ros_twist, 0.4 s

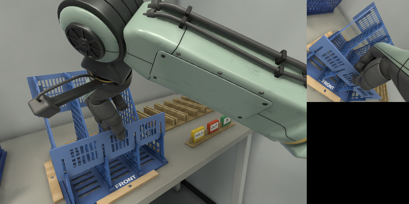R 477 224 142, 11 -33 -94, 99 6 10, 0, tips 19 45 148, 30 62 150, 8 63 149, -13 52 67. Camera 134 346 325, 80 -52 -31, -56 -83 -5

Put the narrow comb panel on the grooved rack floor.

twist: {linear: {x: -0.001, y: 0.000, z: -0.052}, angular: {x: 0.00, y: 0.00, z: 0.00}}
gripper: {position: 0.000}
thumb: {thumb_x: 0.000, thumb_y: 0.000, thumb_z: 0.000}
index: {index_x: 0.000, index_y: 0.000, index_z: 0.000}
middle: {middle_x: 0.000, middle_y: 0.000, middle_z: 0.000}
ring: {ring_x: 0.000, ring_y: 0.000, ring_z: 0.000}
